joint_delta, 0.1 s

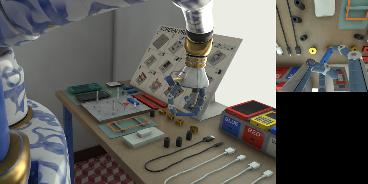R joints -60 -67 -115 91 -65 67 -24, 143 -508 47, -1 1 -100, 96 -27 -1, 54, tips 0 29 103, 38 18 148, -30 17 146. Torso joints 526. Base. Camera -441 -117 359, 88 -33 -35, -33 -94 6

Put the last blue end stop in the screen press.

R464506487489474543420485t500500500i493499499m508499498
